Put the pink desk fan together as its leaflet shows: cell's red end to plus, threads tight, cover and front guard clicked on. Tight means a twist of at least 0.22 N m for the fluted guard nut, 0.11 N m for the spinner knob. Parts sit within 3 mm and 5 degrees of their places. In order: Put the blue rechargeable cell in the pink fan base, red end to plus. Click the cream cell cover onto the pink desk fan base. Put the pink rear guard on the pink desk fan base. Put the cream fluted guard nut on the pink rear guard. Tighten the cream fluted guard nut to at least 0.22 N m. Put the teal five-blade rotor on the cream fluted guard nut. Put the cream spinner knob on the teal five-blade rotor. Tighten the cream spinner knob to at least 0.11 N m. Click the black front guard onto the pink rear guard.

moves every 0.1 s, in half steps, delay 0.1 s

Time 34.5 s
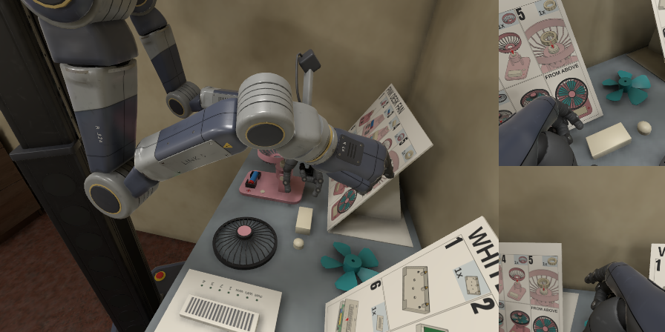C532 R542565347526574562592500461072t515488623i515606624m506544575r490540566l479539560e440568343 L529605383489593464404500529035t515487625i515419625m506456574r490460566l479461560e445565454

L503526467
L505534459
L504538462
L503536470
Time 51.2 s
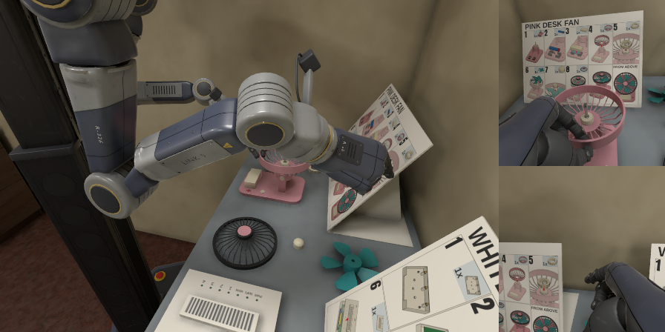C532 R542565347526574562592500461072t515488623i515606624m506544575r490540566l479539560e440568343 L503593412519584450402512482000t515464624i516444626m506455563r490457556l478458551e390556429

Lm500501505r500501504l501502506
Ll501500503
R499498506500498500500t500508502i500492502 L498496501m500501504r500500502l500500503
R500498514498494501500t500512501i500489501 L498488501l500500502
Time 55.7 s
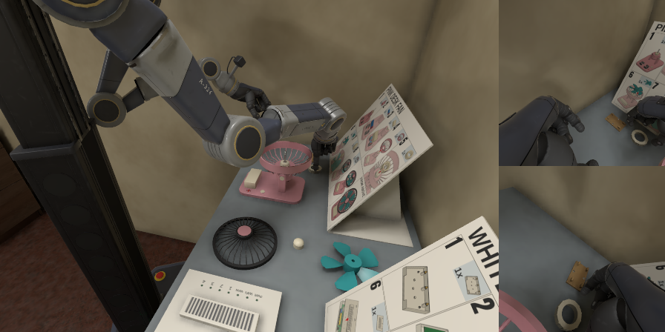C532 R551617435499600500530500595035t515513624i515581625m506544574r490540566l479539560e489555359 L509582455545582464438500422026t515482624i515424625m506456575r490460566l479461560e400559421

R499518498t500506500i500495500
R499512498
R497506499i500495500
Rt500505500i500495500
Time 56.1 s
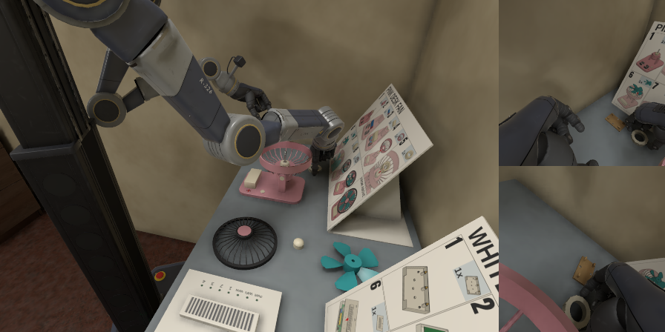C532 R551620435499600500530500595030t515515624i515578625m506544574r490540566l479539560e489554359 L509582454545582464438500422026t515482624i515424625m506456575r490460566l479461560e400559421

Ri500495500
Ri500495500
Rt500505500i500495500
Rt500505500i500495500
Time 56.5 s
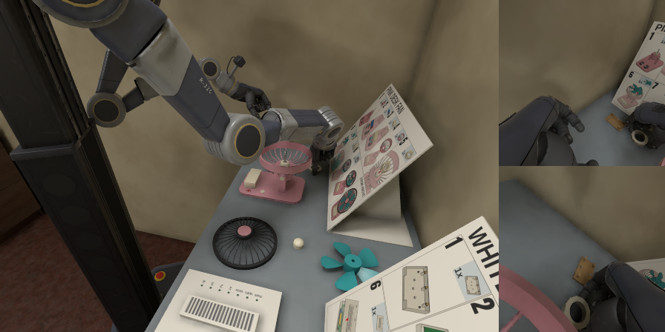C532 R551620435500600500530500595026t515517625i515573625m506544574r490540566l479539560e489554360 L509582454545582464438500422026t515482624i515424625m506456575r490460566l479461560e400559421

Rt500501500i500499500
Rt500509498i501492498m500500499r500500499l500500499
Rt501517496i502484496m500500497r500500497l501500497
Rt502524495i503479495
Rm500500497r500500497l501500497
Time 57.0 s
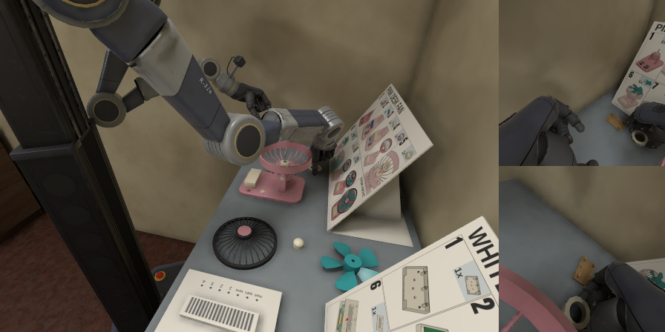C532 R551621435500600500530500595024t515519624i515571625m506544572r490540564l479539557e489554360 L509582454545582464438500422026t515482624i515424625m506456575r490460566l479461560e400559421

Ri503480495m500500497r500500497
Rm500500497r500500497l500500498
R496498498m500500497r500500497l500500498
R496488498
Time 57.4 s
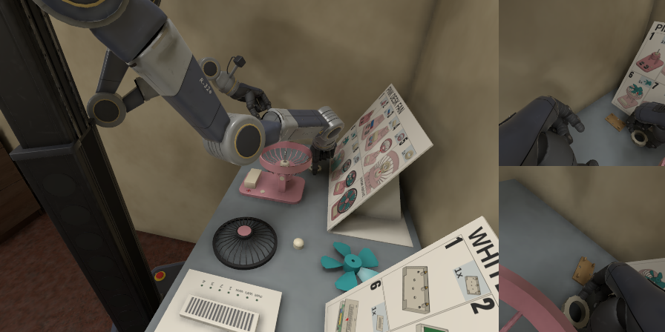C532 R551620435500600500530500595023t515519624i516571625m506544568r490540560l479539555e489555359 L509582455545582464438500422026t515482624i515424625m506456575r490460566l479461560e400559421

R494470501500496500500t501519496i501483495m500500497r500501497l500501498
R487454506500490500500t501512498i500489498m500500497l500501498
R478438509500484500500t501510498i500491498m500500497r499501498l500501498
R471424514500478500500m500501498r499501498l500501498
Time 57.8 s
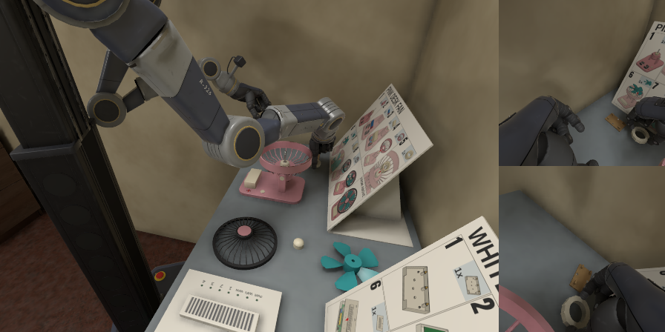C532 R548611436500600500523500597024t515519624i515572625m506544564r490541558l479540552e488555358 L509582455545582464438500422026t515482624i515424625m506456575r490460566l479461560e400559421

R464414518500472500500t501511498i501489498m500501498
R459410521500466500500t501513498i502487497r500501499l500501499
R457410522498464501500t501516498i502485497r500502499
R459410521498466501500t502518497i503483496
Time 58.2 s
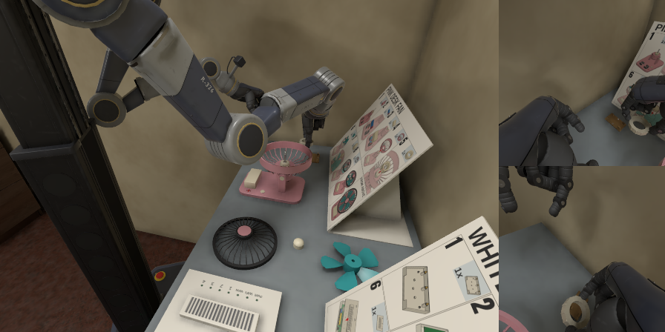C532 R540592441500600500500500600024t515519624i515572625m506545563r490542556l478542551e491553360 L509582455545582464438500422026t515482624i515424625m506456575r490460566l479461560e400559421

R461420517500470500500t502520496i503481495
R467434516500476500500t502522495i503479494
R476452510498482501500
R485468507498488501500t502518496i502482496
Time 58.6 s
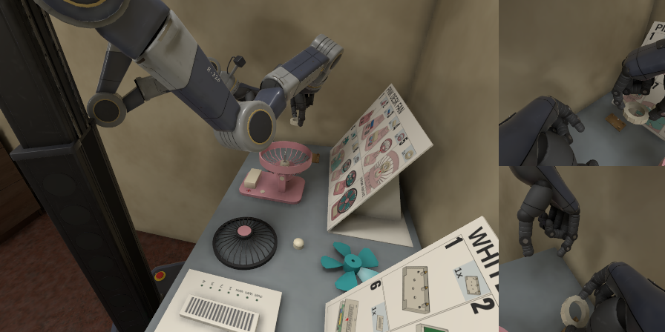C532 R534578444501600499481501598024t515519625i515571625m506545563r490543556l478542551e495549363 L509582455545582464438500422026t515482624i515424625m506456575r490460566l479461560e400559421

R492486503t501512498i501489498
Rt501509498i501491498
hold
hold
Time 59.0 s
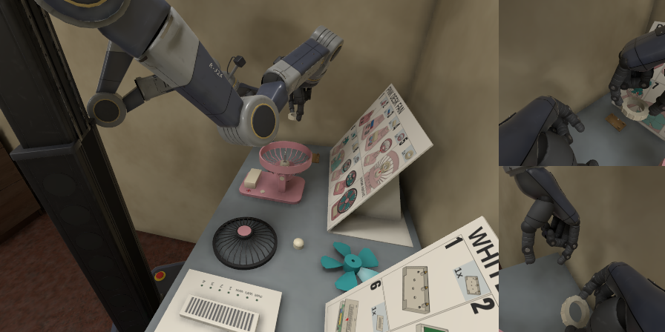C532 R533576445500600499479501598024t516519624i515572625m506545563r490543556l478542551e496548364 L509582455545582464438500422026t515482624i515424625m506456575r490460566l479461560e400559421

R499498498 B499499500
B496493500
B489480500
B481467501
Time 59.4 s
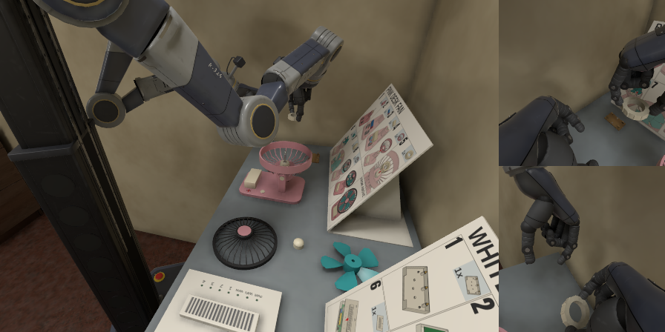C532 R532577442500600498479502598025t516519624i515572625m506545563r490543556l478542551e494548359 L508583452545582464438499422026t515482624i515424625m506456575r490460566l479461560e398559416

B476457501
L494494487 B473453501
B473453501
B476459501
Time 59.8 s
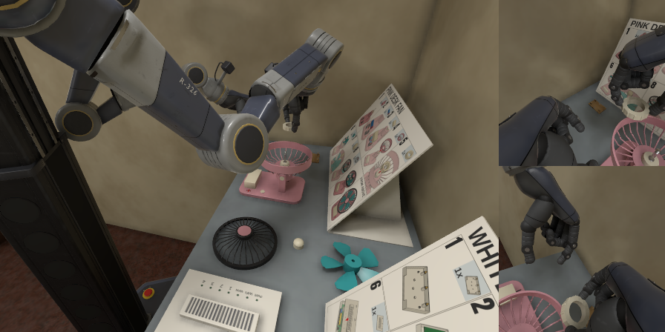C532 R524576418500600500479500598025t516519624i515572625m506545563r490543556l478542551e487548338 L501582428545582465438500422026t515482624i515424625m506456575r490460566l479461560e391559395

R501502509500500500500 B482468501
B490481500
hold
R500502507
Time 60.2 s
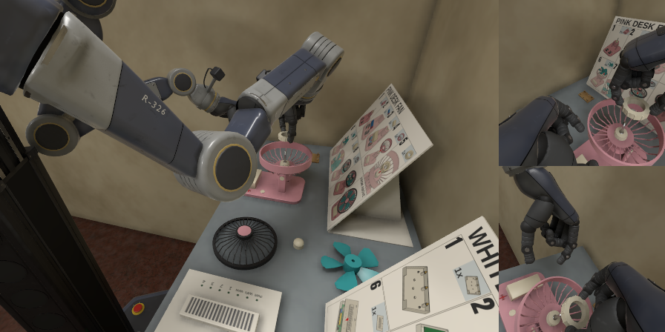C532 R521576408500600500479500598025t516519624i515572625m506545563r490543556l478542551e485548328 L498582418545582465438500421026t515482624i515424625m506456575r490460566l479461560e389559385

hold
hold
hold
hold
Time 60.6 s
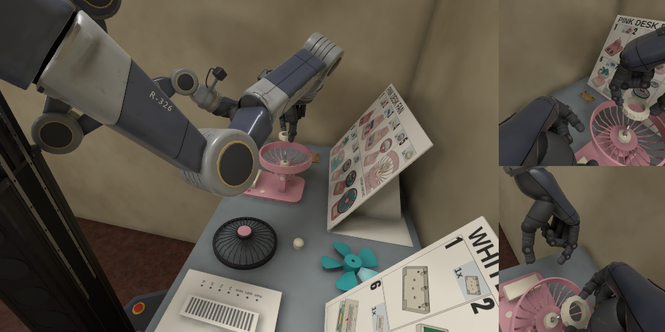C532 R522576409500600499479501598025t516519624i515572625m506545563r490543556l478542551e485548328 L498582420545582464438500422026t515482624i515424625m506456575r490460566l479461560e389559385

hold
hold
hold
hold
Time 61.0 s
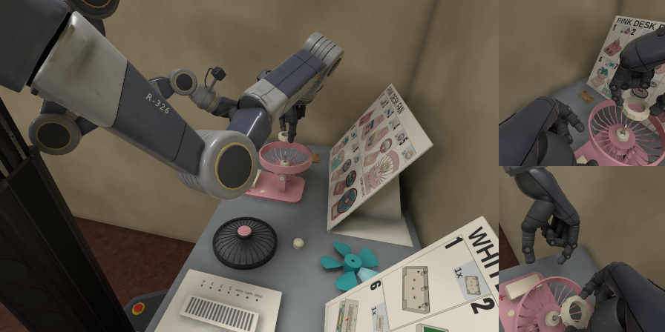C532 R522576409500600500479500598025t516519624i515572625m506545563r490543556l478542551e485548328 L498582419545582465438500422026t515482624i515424625m506456575r490460566l479461560e389559385

R494524499 L487498501
R493548500 L476498503499498498500
R493536500 L461500505498498497500e467480485
L451504509497496495500e454472491
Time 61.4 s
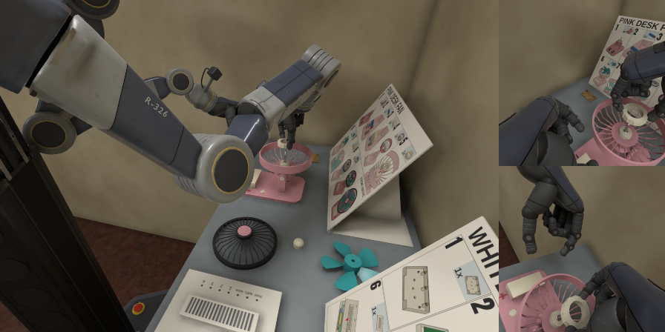C532 R521583409500600499479501598025t516519624i515572625m506545563r490543556l478542551e483550327 L493582420546581464439500421026t515482624i515424625m506456575r490460566l479461560e384557382

R498498501502500499500 L454514510496496493500
L462526507495496492500
R499500498 L482542502495494492500
L504556495495494492500
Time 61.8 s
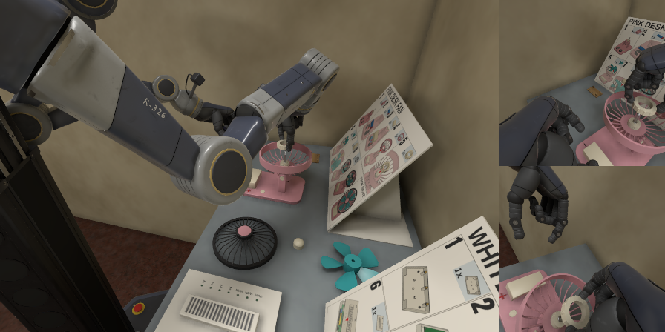C532 R521583410500600500479500598025t516519624i515572625m506545563r490543556l478542551e483550327 L486588422552577463442500419026t515482624i515424625m506456575r490460566l479461560e376551380

L525566487496494493500
L539570483496494493500
L538564486496494493500
L530552488496496493500
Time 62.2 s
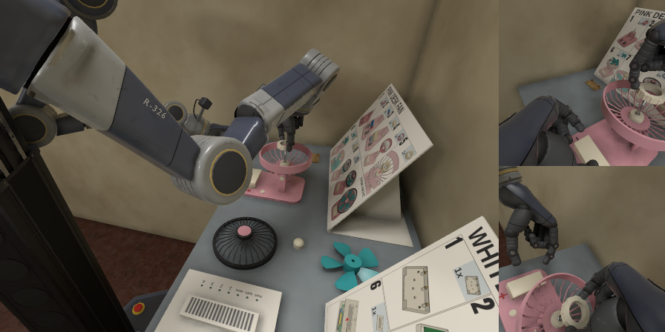C532 R521583409500600500479500598025t516519624i515572625m506545563r490543556l478542551e483550327 L494603419558573462445500416026t515482624i515424625m506456575r490460566l479461560e380554382

L521536492
L513522494499498498500
L505516497
L501516497
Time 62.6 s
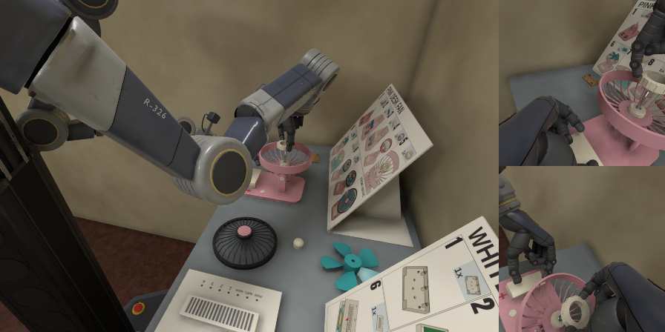C532 R521583409500600500479500598025t516519624i515572625m506545563r490543556l478542551e482550327 L497609418560571462446500416026t515482624i515424625m506456575r490460566l479461560e383556384

L499516498
L497516499
L497516499
L497514499
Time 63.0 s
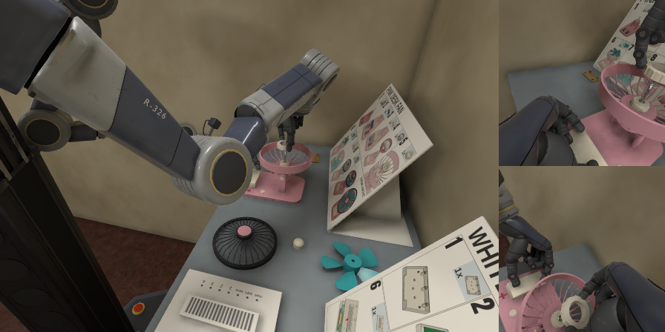C532 R521583409500600500479500598025t516519624i515572625m506545563r490543556l478542551e482550327 L497612418560571462447500416027t516482624i516425625m506456575r490460566l479461560e383557386

L496518500t499497500i500502500m500500499l500500499
L496522498t499492499i500506499m500500497r500500498l500499498
L496522498t498487499i500510499r500500497l501500497
Lm500500497r500500497l501499497
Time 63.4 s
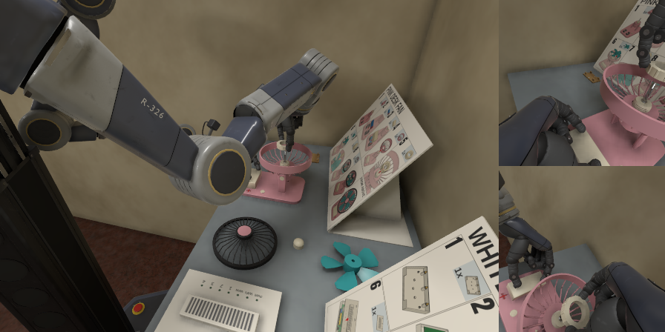C532 R521583409500600500479500598025t516519624i515572625m506545563r490543556l478542551e483550327 L498613419561570463447501415022t519479624i517428625m506456572r490460564l479461558e383557387

Li499508499m500500497r500500497
Lt496499500i498504500m500500497r500500497l501500498
Lt496503500i498500500m500500497r500500497l500500498
R500504500 Lt496504500i498499500m500500497r500499498
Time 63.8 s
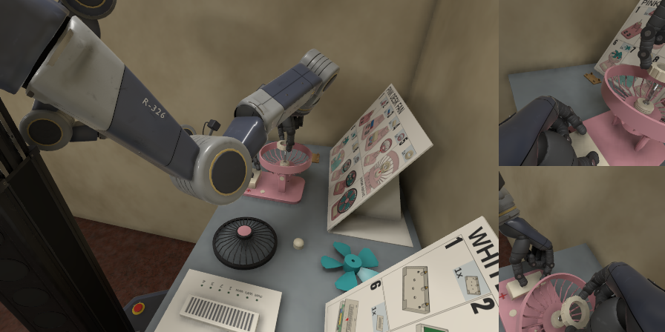C532 R521583409500600500479500598025t516519624i515572625m506545563r490543556l478542551e483550327 L498613419562570463447502415015t519473624i517430625m506456568r490460561l479461555e383557387

R501514502 Lt496505500i498498500m500500499l500499499
R501526502 Lt496506501m500500501r500499501l500500501
R503534501 Li498497501m500500502
R501538502 Lt496506501m500500503r500500502l500500502
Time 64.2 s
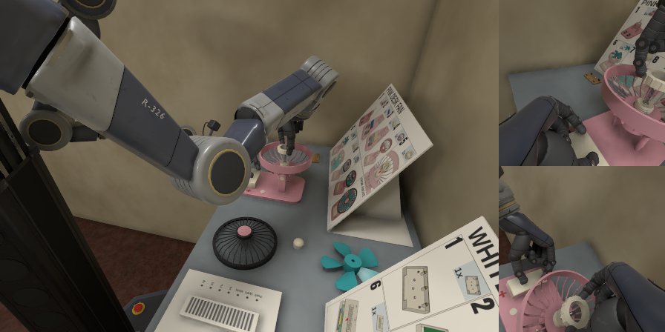C532 R521588410500600500479500598025t516519624i515572625m506545563r490543556l478542551e482551327 L498613419562570464447502415016t519474623i517430624m506456568r490459561l479460555e383557387

R500538500 Lr500500502l500500502
R499532498 Lt496506501m500500502r500500502
R499524498 Lm500500502
R500516500 Lt496506501r500500501
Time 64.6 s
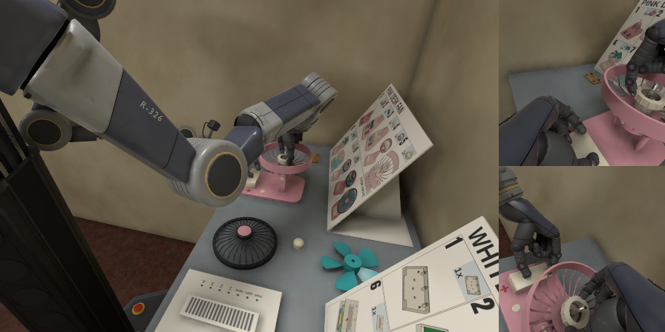C532 R521596410500600500479500598025t516519624i515572625m506545563r490543556l478542551e481551327 L498613419562570464447502415017t519474623i517429625m506456571r490459563l478460557e383557387

R500510500 Ll501500501
R498506501
Rt499510499 Lr500501501
R499500498 Lm500500501
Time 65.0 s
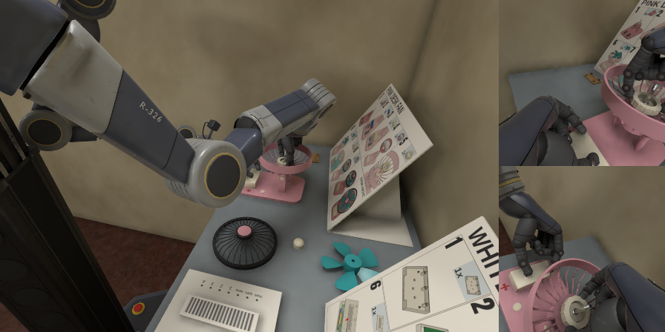C532 R521597410500600500479500598025t515519624i515572625m506545563r490543556l478542551e481552327 L498613419562570463447502415017t519475623i517429625m506456572r491460564l479460558e383557387

hold
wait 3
R500502500500544500500
R502502499500588500500t500509499i501491499
R499498498501602502500t502510499e428544486
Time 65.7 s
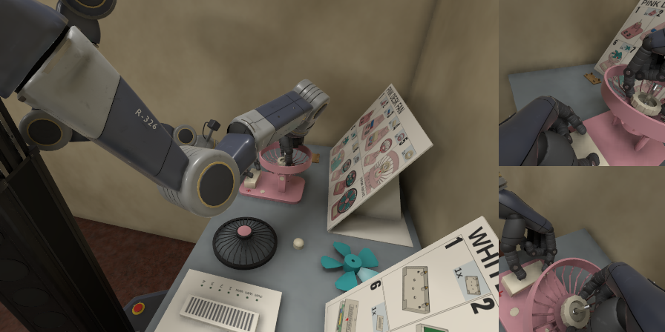C532 R522597410500600500511500599024t514519624i515572625m506545563r490543556l478542551e475557324 L498613419562570463447502415017t519475624i517429625m506456573r491460564l479460558e383557387

R498498501501604502500t503512498i501489498e417534514
R500500500500608500500t503513498i501486497e413522535
R500500500499610498500t503515497i501485496e423508550
R499500498499608498500t503517496i502484496
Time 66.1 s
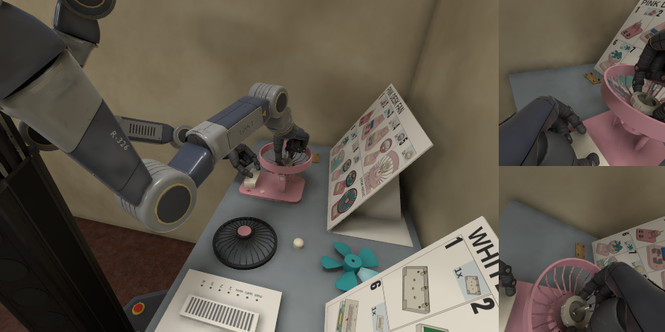C532 R522597409499600500579501562024t514519624i515571625m506545563r490543556l478542551e457561331 L498613419562570463447502415017t519475624i517429625m506456573r491460564l479460558e383557387

R499500498499608498500t503518496e477480557
R500500500499608498500i503483496
R500498500499608498500t503516497i502485497
R500498500499578498500t501507499i500493499
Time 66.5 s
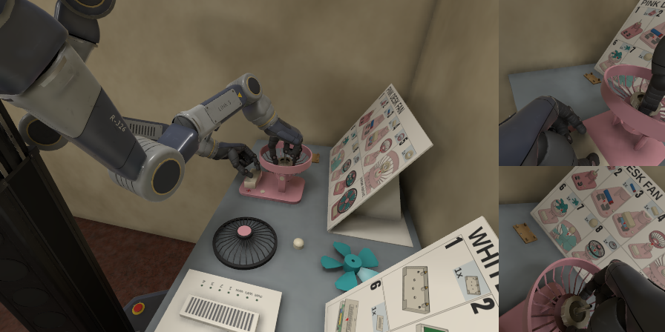C532 R521597409500600501599501486024t514519624i515571625m506545563r490543556l478542551e455555344 L498613419562570463447502415017t519475624i517429625m506456573r491460564l479460558e383557387

R500498500499534498500t501500500i499501500
R500498500t501498500i500502500
Rt501498500i500503500
R500500500498468501500t500497500i500504500
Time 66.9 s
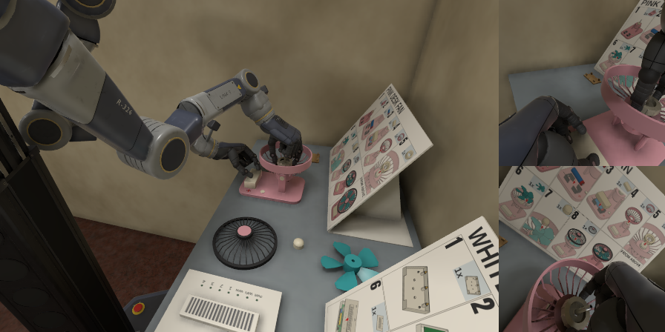C532 R522597409501600500596500471027t514517624i515573625m506545563r490543556l478542551e456552348 L498613419562570463447502415018t519475624i517429625m506456573r491460564l479460558e383557387

R500500500498422501500t500497500i500505500m500499504r500499502l500499501
R500500500500398500500t500498500m500498507r500498506l501498505
R500498500503394501500t501500500m500498507r500499504l500499504
R500498500503394501500i500501500m500500506r500497504l501498504e525522437
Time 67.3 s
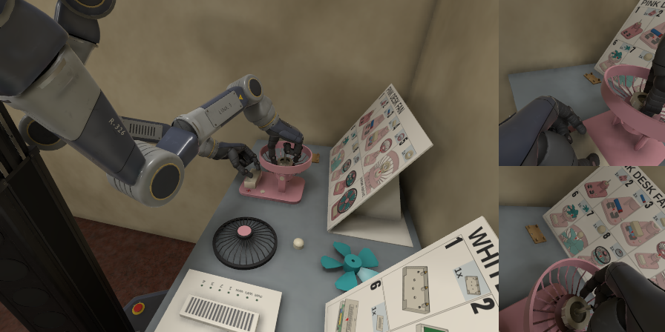C532 R521597409500600500593501538031t514514624i515578625m506543569r490541560l478540555e455560335 L498613419562570463447502415018t519475624i517429625m506456573r491460564l479460558e383557387

R499498503502392499500m500501505r500498504l501498503e553510438
R498500501500392500500l501499503e570496449
R499502498501396502500
R499502498501398502500t500505500i500495500m500500501r500501503l500501502
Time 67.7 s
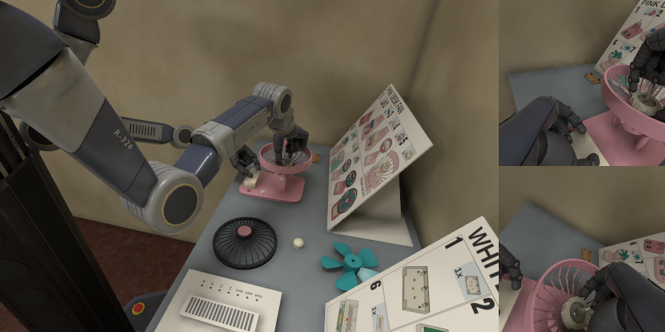C532 R521597410500600499537501593031t515515624i515578625m506544574r490539564l479539558e467560325 L498613419562570463447502415018t519475624i517429625m506456573r491460564l479460558e383557387

R498500501501394502500r500501502
R500496500502412503500t500505500i500495500
R500496500504454502500t500504500i500496500
hold
